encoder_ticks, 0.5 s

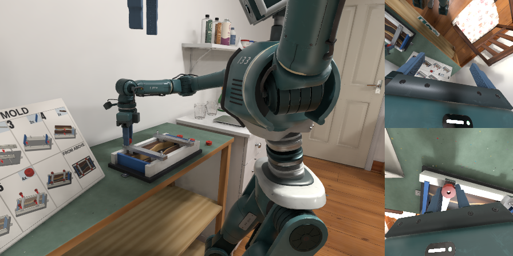R joints 71 37 -75 90 -105 93 51, 501 -184 928, 0 0 -100, -2 -100 0, 31. L joints -11 136 47 101 -38 103 -138, 330 252 1309, 0 0 -100, 0 100 0, 110. Torso joints 430. Base. Camera 223 721 1262, 3 -96 -28, -100 -4 4
2852,2473,1197,3069,853,3106,2631,31,1924,3596,2582,3193,1611,3224,473,110,430,0,0,2048

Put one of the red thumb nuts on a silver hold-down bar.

2808,2456,1256,3059,810,3135,3350,0,1921,3598,2581,3191,1611,3223,471,110,430,0,0,2048
